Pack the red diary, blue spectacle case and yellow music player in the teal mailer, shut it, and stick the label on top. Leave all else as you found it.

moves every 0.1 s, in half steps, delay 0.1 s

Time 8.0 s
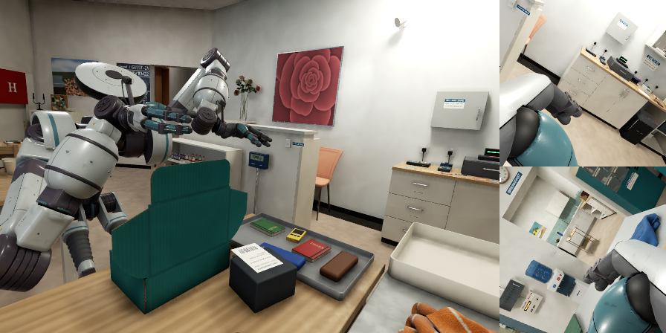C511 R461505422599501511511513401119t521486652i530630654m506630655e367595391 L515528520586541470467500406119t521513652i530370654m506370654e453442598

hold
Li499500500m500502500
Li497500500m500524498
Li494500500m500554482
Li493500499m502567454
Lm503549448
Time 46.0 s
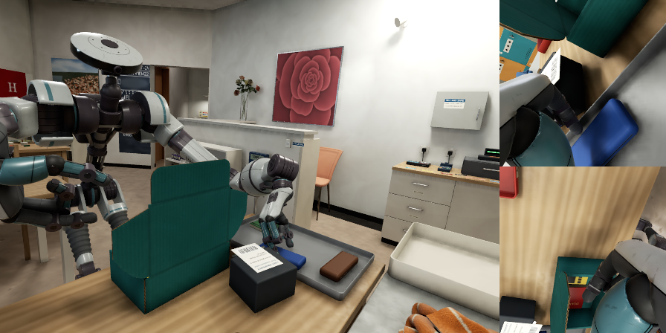C511 R439537352580528553458589516037t522518653i521598654m508554593e309524369 L531595430537590475556501583041t522484653i521400654m509446593e482583555

hold
hold
L498502496
L496504493
L496506493501502499500i500502501
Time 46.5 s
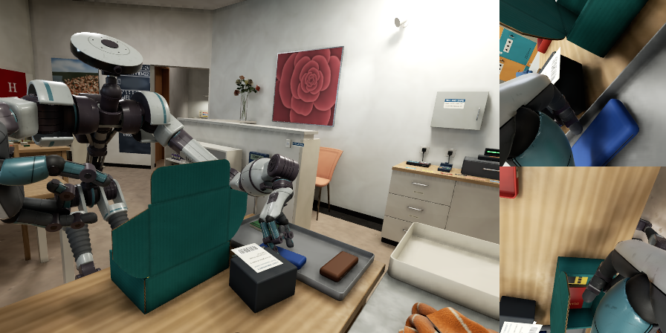C511 R439537352580528553458589516037t522518653i521598654m508554593e309524369 L531595429537590475556500583040t522484653i521400654m509446593e482583555

L498508496i500501501
L500508500
L500510500t500498500i500502500
L500508500t500495500i500505499
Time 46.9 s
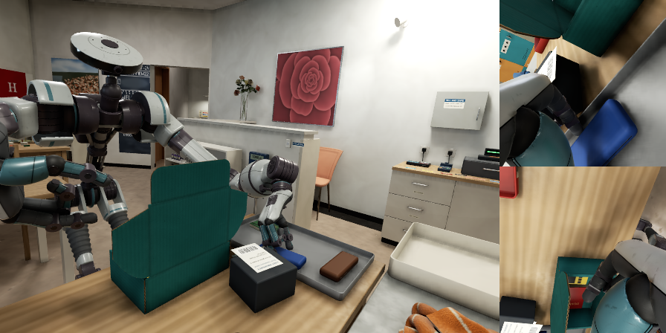C511 R439537352580528553458589516037t522518653i521598654m508554593e309524369 L531597429537590475557500582040t522484653i521401655m509446593e482583554

Li500506499
L499502499t499496500i500506500
L497500497t499496500i500505500
Lt500498500i500503500
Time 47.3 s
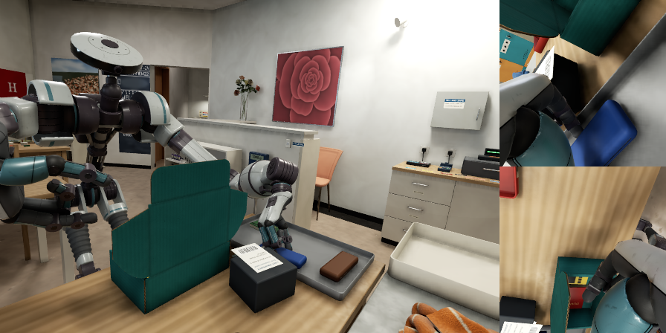C511 R439537352580528553458589516037t522518653i521598654m508554593e309524369 L531598429537589475557500582033t521480654i521407655m509446593e482583555

Lt501489498i501510498m500500497
Lt502481497i502517497m500501496
Lt502479496i503520496
Lt502478496i503521496m500500496
L500488500t502479496m500500496
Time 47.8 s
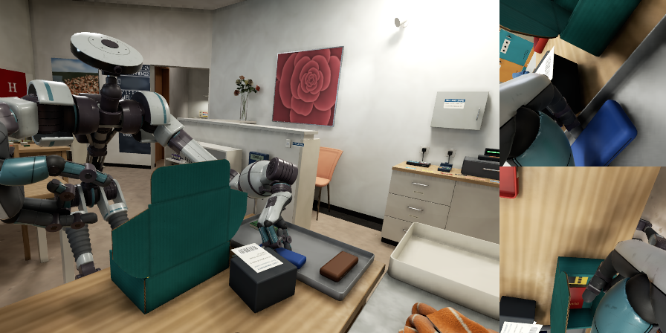C511 R439537352580528553458589516037t522518653i522598654m508554593e309524369 L530598428537589475557500582030t522478653i522408655m509447589e482583554

L499470501t502480496i503520496m500500496
L489448514500492500500t501481497i502519497m500500496
L471436536500480500500t501482497i502518497m500500496
L448434555499470501500m500500496
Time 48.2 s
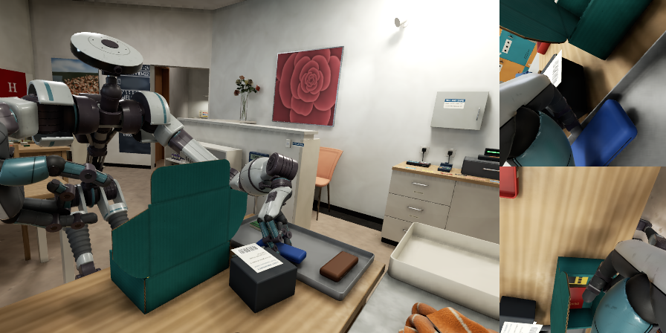C511 R439538351580528553458589516037t522518653i521598654m508554593e309524369 L529591430538590476554500584030t522477653i522408655m509446584e483582557

L428442561499466501500t501483497i502517497m500500496
L414452559501464501500t501485498i502516497m500499497
L408460553501464501500i502515497
L406466541500462500500t501486498m500498499e482524513
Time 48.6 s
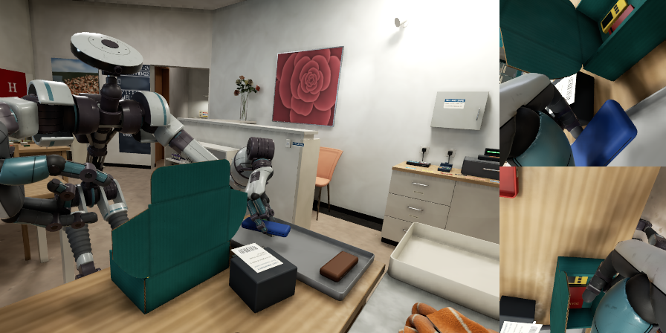C511 R439537352580528553458589516037t522518653i521598654m508554593e309524369 L517580441542589484535500594030t522478653i522408655m509446580e481585566

L412472524500460500500i502514498e480526489
L419476504501460501500
L429482485501460501500t501485498
L437490468501460501500
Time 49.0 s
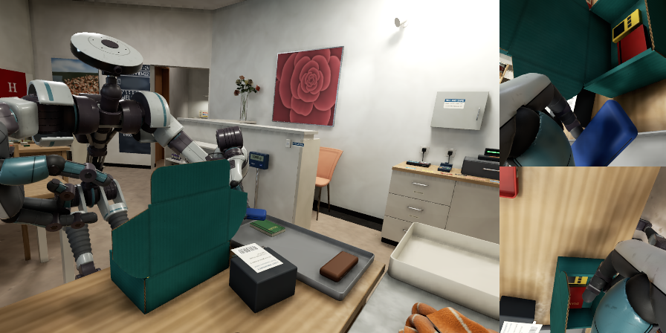C511 R439537352580528553458589516037t522518653i521598654m508554593e309524369 L499574447545589496508501600032t522478653i522408655m509444579e478589565

L442494453501460501500
L448496445501460501500
L450498439501460499500
L453498436501460499500t501487498i502514498
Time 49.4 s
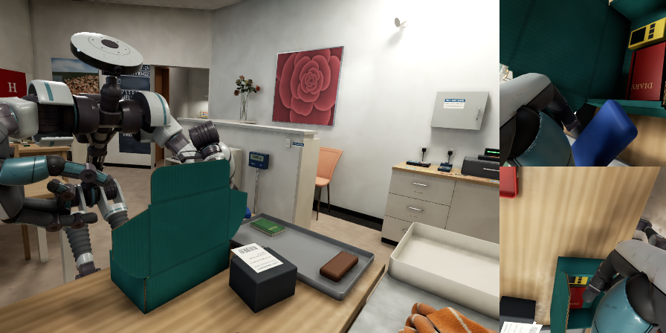C511 R439537352580528553458589516037t522518653i521598654m508554593e309524369 L487572440543590509480500598032t522478653i522408655m509444579e474591548

L454498435501462499500
L460498440500466500500
L468500453500472500500
L474500464500478500500e494480451
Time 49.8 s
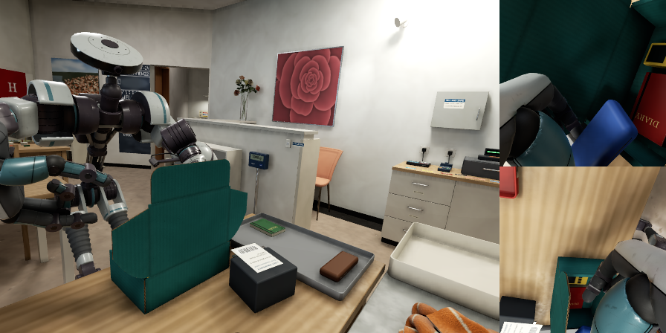C511 R439538351580528553458589516037t522518653i521598654m508554593e309524369 L478572427538590521452500588032t522478653i522408655m509444579e466590524

L476498467499482499500i501513498e545434473
L479496467499482499500e590380489
L482500469500482500500e600350490
L481502471501480501500e579354481
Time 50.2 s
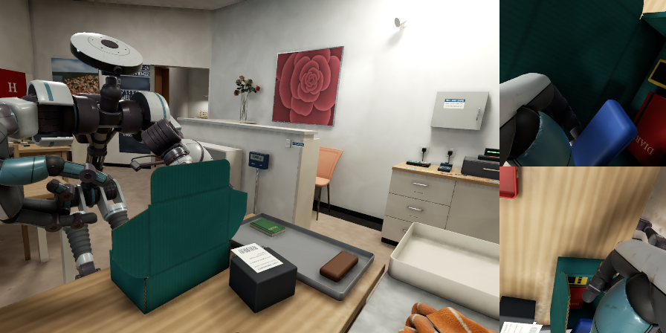C511 R439537352580528553458589516037t522518653i521598654m508554593e309524369 L473572420536589526440501580032t522478653i522408655m509444579e480570519

L478502468500480503500e549374469
L471502458499480504500e524384451
L456506442497478503500e501390429
L450510436499480501500e485404420
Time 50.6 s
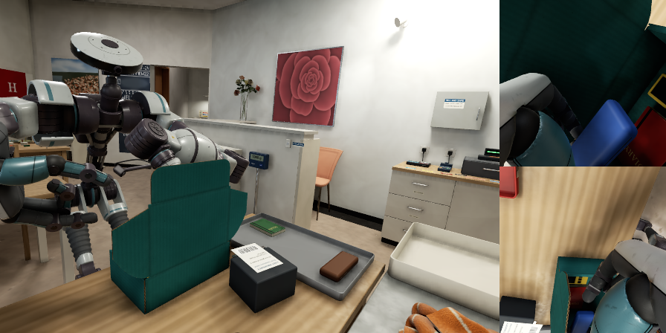C511 R439537352580528553458589516037t522518653i521598654m508554593e309524369 L467573413532589532429500571032t522478653i522408655m509444579e486545509

L456510445499488501500e480430434
L471510464e486460462
Le493480485
L497500497499500501500
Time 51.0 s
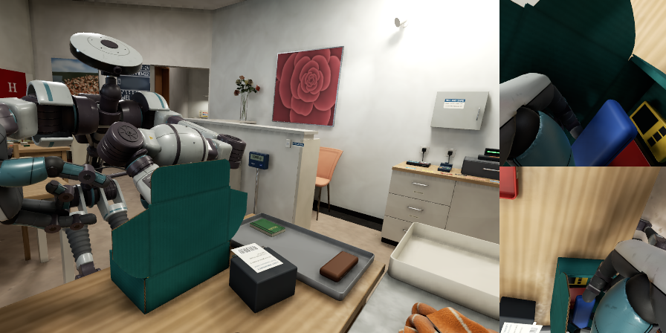C511 R439538351580528553458589516037t522518653i521598654m508554593e309524369 L459575403529589534424500565032t522478653i522408655m509444579e482535500

L501498501
hold
L500502500
R506502506 L501518499e503492503
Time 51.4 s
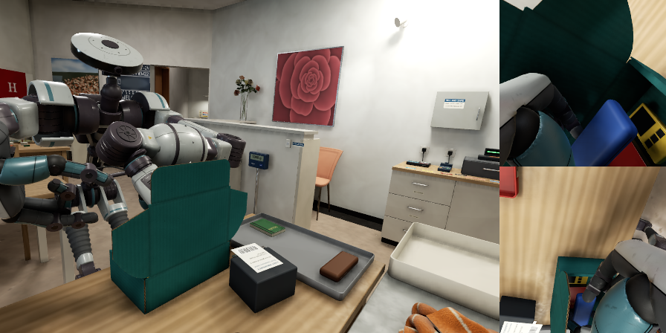C511 R439537352580528553458589516037t522518653i521598654m508554593e309524369 L459575403529590534424500565032t522478653i522408655m509444579e482535500

R513502515 L501538499e506480503
R519504524 L503562500e507472501
R522506526 L503578500e504492504
R523508528 L500572500e499514501
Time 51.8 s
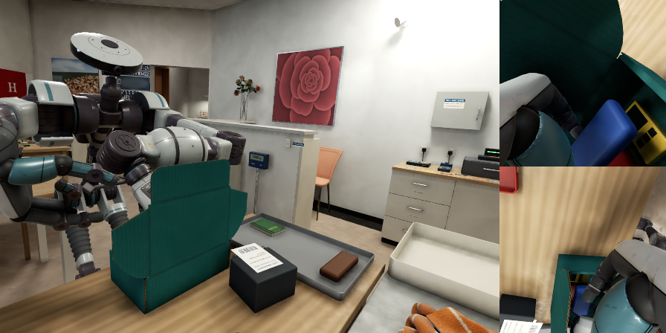C511 R441538355580528553458589516037t522518653i521598654m508554593e310524369 L460584403529589534424500565032t522478653i522408655m509444579e483532500

R525506526 L499554499e496522502
R520506525 L500534500
R516500521 L500518500
R509502511500502500500 L499510501
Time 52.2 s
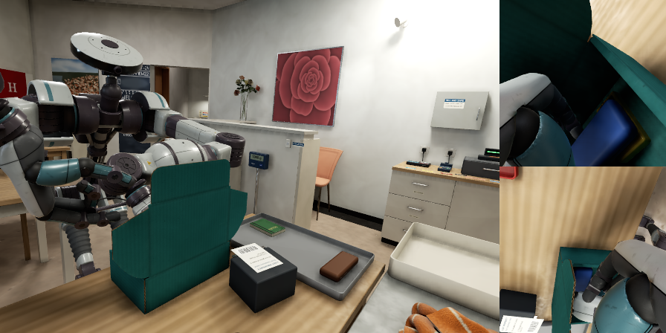C511 R446539359580528553458589516037t522518653i521598654m508554593e312525369 L460594403529590534424500565032t522478653i522408655m509444579e483535500

hold
hold
Li502515497
Lt502487498
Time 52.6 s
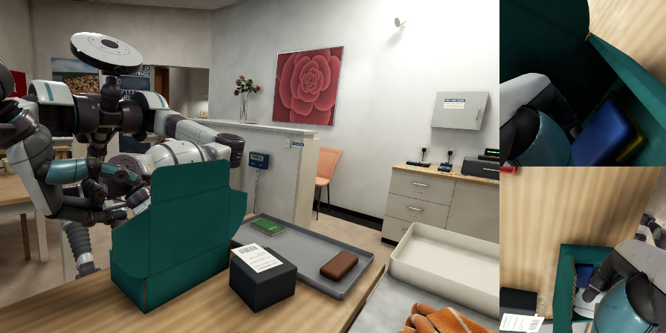C511 R447539361580528552458589517037t522518653i521598654m508554593e313525369 L460595403529590534424500565031t521477653i522408655m509444579e483535500

R506500506499498499500 Lt502486498
R519500518497496497500 Lt502484498i502516497
R530502529496496496500 Lt502483498i502518497
R538502536496496496500 Lt502482497
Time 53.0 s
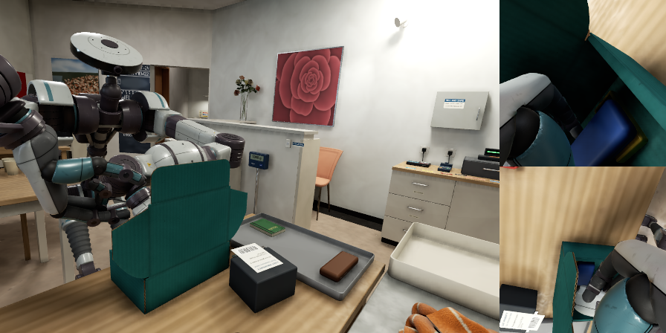C511 R449539363580528553459590515037t522518653i521598654m508554593e313526369 L459595403529590534424500565031t521477653i522408655m509444579e483535500

R538500539493494493500 Lt502483497
R535500539491494492500
R525502532487496488500
R512504519481496482500
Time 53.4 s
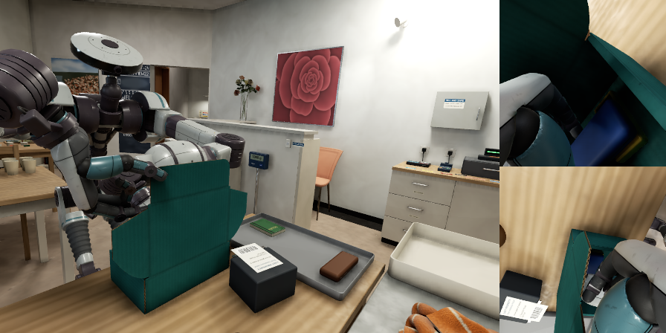C511 R457540372579527555464593507037t522518653i522598654m508554593e318527370 L460595403529590534424500565031t521477653i522408655m509444579e483535500

R499506510477496475500e455508501 Lt502484498i502517497
R493506507475496471500t499500500e442510503
R493508507475498471500
R496510504474500470500
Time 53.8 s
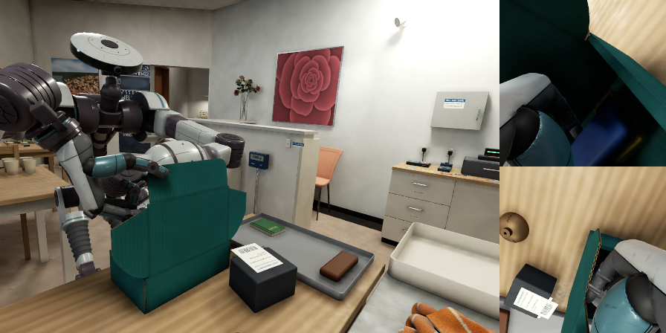C511 R456540373582522553479597492038t523517653i521598654m508554593e311529370 L459595403529590534424500565031t521477653i522408655m509444579e483535500

R497516503474500470500t497501500
R497520503475502468500
R500526500475504468500t496502500
R501534499478504471500t495503500 Lt503485498i502516497
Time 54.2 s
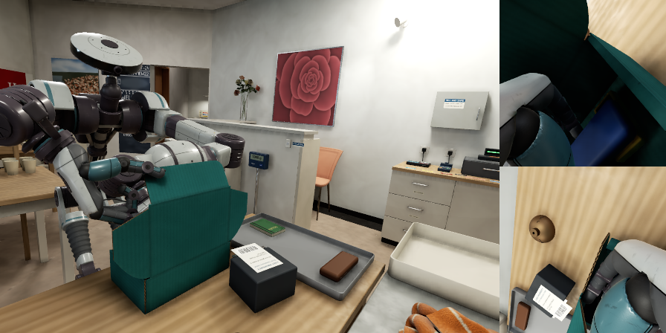C511 R455542374586514550499597475038t523516653i521595654m508554593e300532371 L459595403529590534424500565031t521477653i522408655m509444579e483535500

R504544498482504475500i500504501
R504554496488504483500t496505500i500504501
R504558496494504494500t497506499i500504500e486514506
R501552496502504504500t498507499
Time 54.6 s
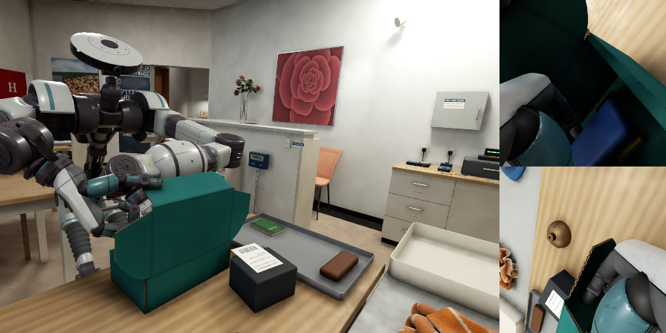C511 R456549374588507547512593465041t521514654i521597655m508554593e293537374 L459595403529590534424500565031t522477653i522408655m509444579e483535500

R503540497503502508500t499504500i501500500
R501526499t502506500i501494500m500500498
Rt502509499i501490499m500500496
Rt502514499i501487498
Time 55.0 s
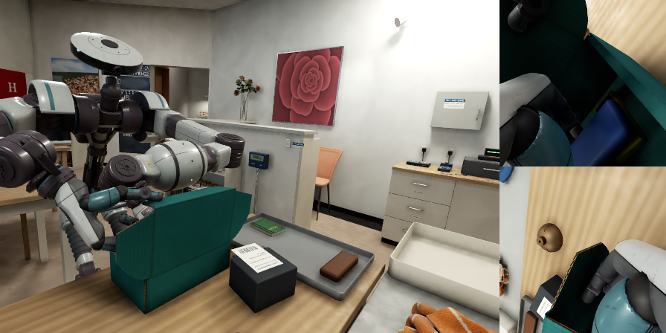C511 R456555374588509546508594466040t521514653i522593655m508554591e293538374 L459595403529590534424500565031t522477653i522408654m509444579e483535500

Rt501505500i499505500m500500502
Rm500500503
Rt500502500
R501504496t500504500
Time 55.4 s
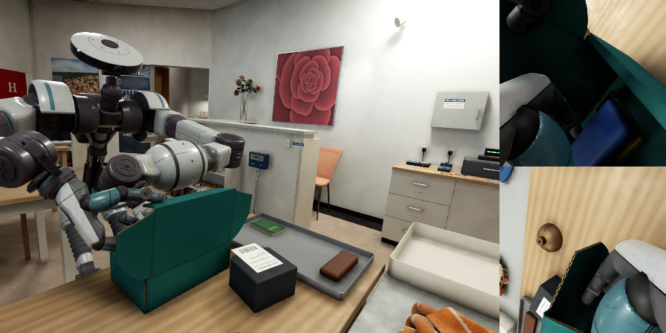C511 R456555374588509546508593466041t522515653i521597654m508554593e293538374 L459595403529590534424500565031t522477653i522408654m509444579e483535500

Rt500506500
R501504496500500503500
R498500496496500507500t500507500 L501502499
R497498494489502514500t500505500i500503500 Lt502490499i501511499
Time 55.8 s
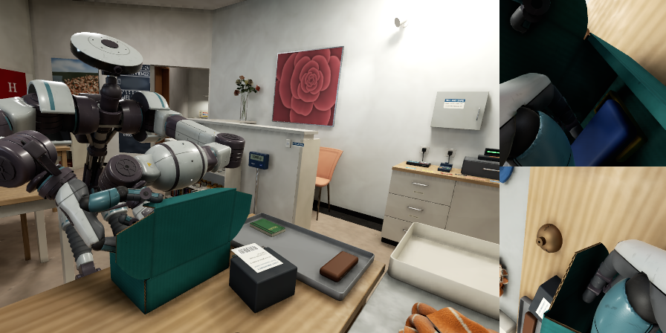C511 R455555374588511546507593465041t521515654i521598654m508554593e293538374 L459595403529590534424500565031t522477653i522408654m509444579e483535500

R496494493482502522500 Lt500498500i500503500
R494492492475500526500i500502500 L501502501t500501500i500499500
R493490493472500529500
R491488492474502530500t500506499 L501496501i500499500
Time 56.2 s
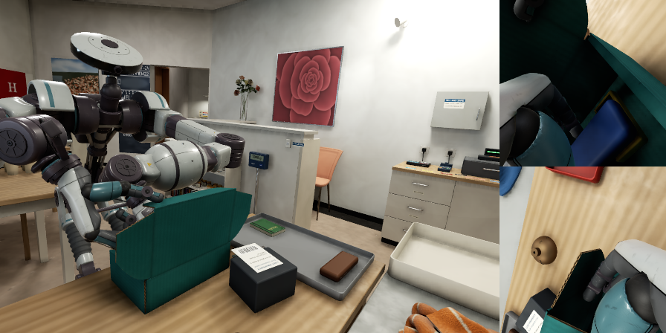C511 R454554372585532542492587451043t521514654i521600654m508554593e298533372 L460595403529590534424500565034t521479653i521406655m509444579e483535500

R491488492474502530500e541462489 L503480503499500499500t500501500i500499500
R493488493474500530500 L506460508497500497500t500504500i500496500
R494488494473500532500t500506499 L509446520493496499500t500505500i500496500
R494490494473500532500 L511440535487492499500t500503500i500497500m500501504e529452530
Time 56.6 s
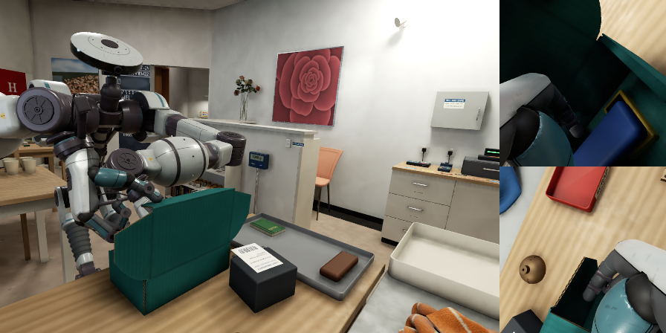C511 R452552371576556534475573436042t521515653i521600654m508554593e306526370 L460588405529590532423502564039t521482653i521403655m509444579e485533502

R496490496470500529500 L514444555480486501500i500499500m500500507e541430547
R497490494468498525500t500504500i500502500 L513448568475480501500t500499500m500500507e544418558
R498488496465496519500t500502500i500505500 L512454572473478505500m500500508e540422563
R501486496462494514500t500501500 L515450569473478505500m500501506e536418564
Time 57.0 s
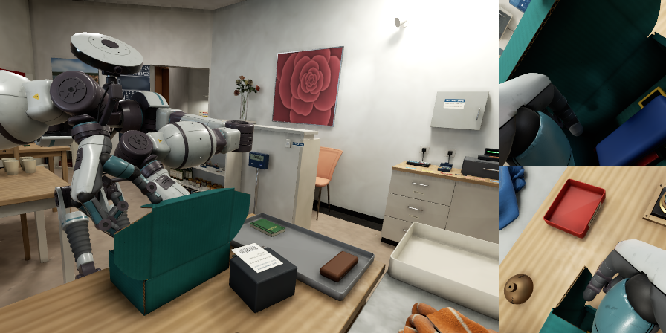C511 R450550369565574520465552422044t522514653i521602655m508554593e314520369 L463577417526595519416512553039t521483653i521402655m509445587e493518514

R503488497462494511500 L523448560475476509500m500501506e530418564
R503488494461494510500t499501500 L532440547479474513500e524412564
R504488496461492510500t499502501 L543434533482474519500e519414565
R504490496461492510500 L550432520485474522500t500502500i500497500e516432562
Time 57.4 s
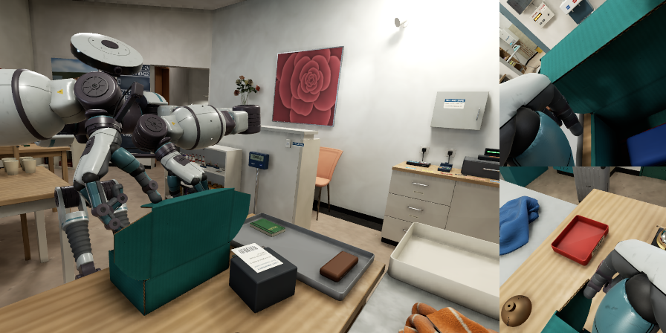C511 R450547368559580505466530411048t522511653i521605654m508554593e317518369 L467567426518598508409513539039t521483653i521402655m509446593e498505524

R504492498461492510500 L554434513488476524500t500506500i500494500
R504494496465488508500 L557432507489476526500t500507500i500493500
R508496494472478506500e487488499 L558430505488476524500t500506500
R511500491482470505500i500501500e473490499 L557434504488476524500
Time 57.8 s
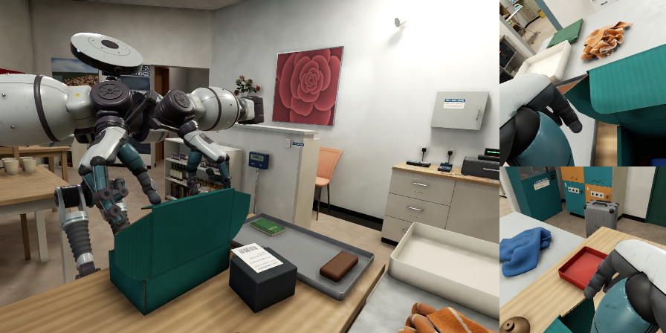C511 R451545366555583489472505404049t522510654i521605654m508554593e320515369 L478553428500600501402500521047t521488653i521396655m509446593e501496536

R512500490490464505500t498503499e465494500 L555436500488478524500
R512506490500464508500e467498499 L555444494486476523500
R511510491510470515500e489492500 L552460477485476522500
R511512491519478524500 L550478459485474519500
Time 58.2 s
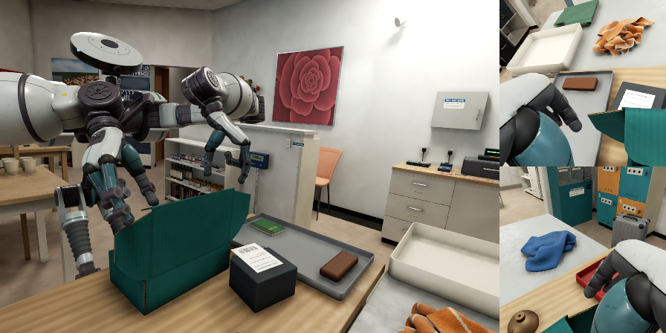C511 R453545365551586500497501400049t522511653i521606654m508554593e314513369 L489540427483598488402483503050t521490653i521394655m509446593e503495544

R511512494523484528500t498502500 L544498439483476515500
R511514494525488529500 L535514437483478512500e495518468
R511512494523492528500 L517534453487484507500
R508512494520492525500t499502500 L505542474
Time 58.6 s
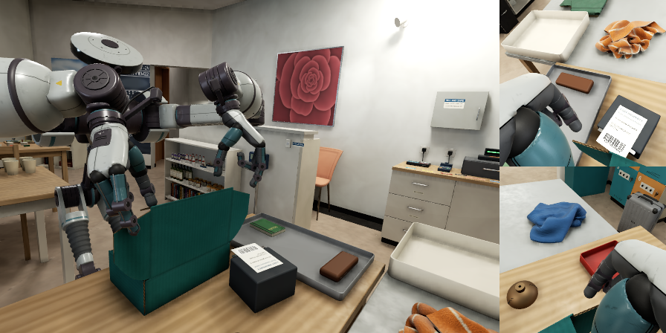C511 R454547365535592517504517401049t521511653i521606654m508554593e319511369 L496541416476594477404474492050t521490653i521394655m509446593e502498539

R508508497516494521500e538486503 L497542489
R504506498509496514500t500502500 L496534496
R503504500503498508500t500502501 L494520497
Rt501501501 L497510500
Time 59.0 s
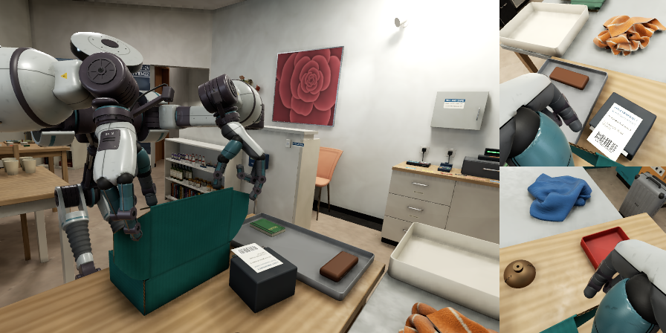C511 R454548365522594528505528404049t520510653i521606654m508554593e327508369 L495548414476594475404473490050t521490653i521394655m509446593e502502537

hold
R500504500499500499500t502502500
Rt502502500
hold
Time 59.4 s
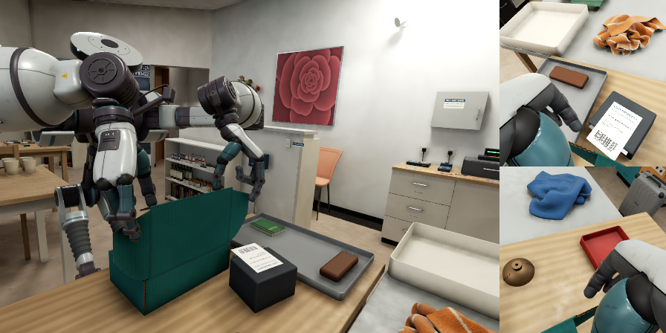C511 R454548365521594528505528404050t521510653i521606654m508554593e327508369 L495549414477594474404473490050t521490653i521394655m509446593e502503537

R500506500503502503500 L500504500503498506500
R499510501509502505500 L499506501505496513500
R496514502517504511500t501501500 L497512503509496520500
R493518502525506518500 L496518504512496528500
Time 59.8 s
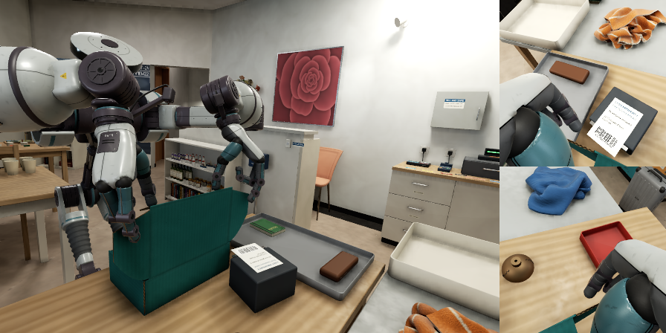C511 R454549365519593532504532405049t522510653i521606654m508554593e328508369 L494549414472593476406468488050t521490653i521394655m509446593e502503537

R492522503527506520500t501501500 L493522504515494534500
R490524502530506520500 L493524507517492535500
R489524503532508522500e531504505 L493524507517492535500
R487524505532510522500 L492524506514492535500
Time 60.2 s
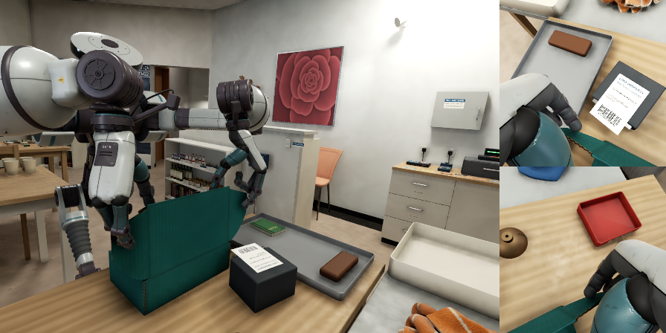C511 R451552367507585553492553416051t522509653i521606654m508554593e335510370 L492553416450585484418447478051t521491653i521394655m509446593e501508532

R487522505532514516500 L490522507509486534500t501499500e498524493
R489524506531520508500m500501501 L490522507502480530500e505526510
R489522506528526499500t501503500 L490520507496474527500t503498500e508532527
R489518509524530495500t502504500m500501502 L489518506491470524500m499499502e511534538
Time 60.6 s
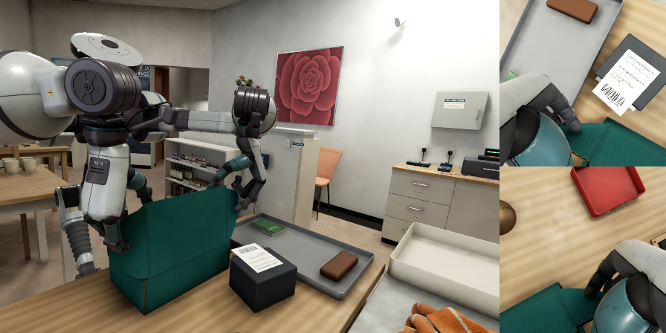C511 R448555369508574567481567428052t521508653i521606654m509554591e337512371 L489556418436575481432434469051t519492653i521394655m509446591e501511532

R493510510518532487500t503505501 L487512505483468517500t504497500
R496512513511530480500m500501502 L486512503478470506500t504497500
R499506513504530473500 L486506500474470498500t505497500m500499502
R498504514499530472500t504503500i500499500e424516496 L486504498473472494500m500500502
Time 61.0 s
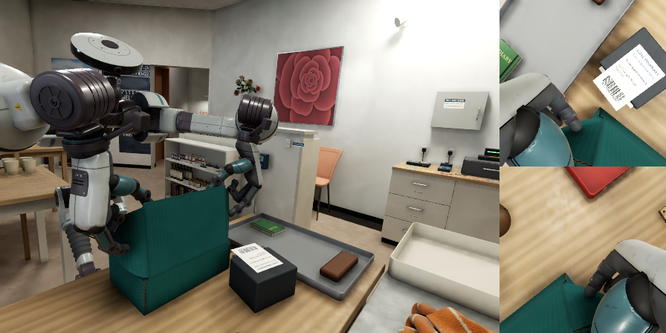C511 R448556371529565570475576440050t521511654i521607654m509555593e328517369 L487557418436565459445424465050t520490653i521394655m508445592e503518541

R500504514496528472500t504502500 L487502496471472489500m500500502
R502502513492526471500m500500501 L489502495471474487500t504499501
R503502511486524471500t503500500m500499501 L490500493473478482500
R506496508481520471500 L491498492475482477500
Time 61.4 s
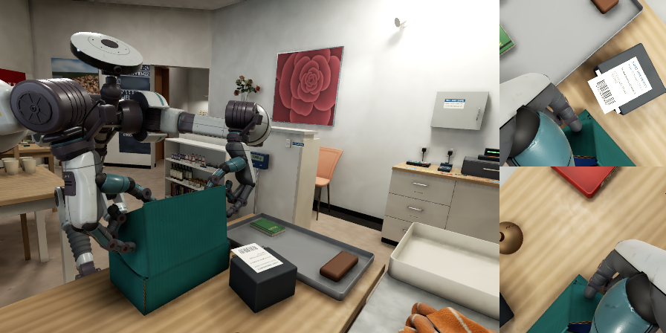C511 R449556373553559560480578441048t522512654i521606654m509555593e314520369 L486557416450559437445422470050t522490653i521394655m508445593e505522553

R509494508475516471500t502500500 L493494490477484470500
R509494508474514472500t501499500 L493494490478486468500t502499500
R509494508474510472500 L494494489477490470500e502500516
R510496507475506471500m500499500e462508505 L494496489474494470500t500499500m500501500
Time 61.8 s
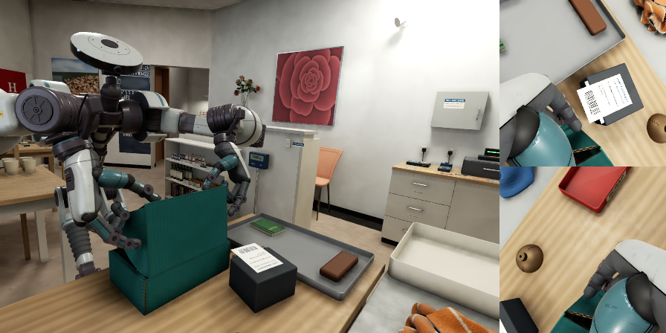C511 R451554373570556544487571430049t524511653i521606654m509555594e304522370 L485555414468557424433430476050t524490654i521394655m508445594e505523558

R513496504475502468500e461512507 L495496485474498470500
R514496505478498465500e462516508 L495496485472502471500t499498500m501501500
R516498504486492471500t499499500m499500500e469518506 L497498483474508481500t498498500
R516502504498486476500e479514505 L497504483477514492500
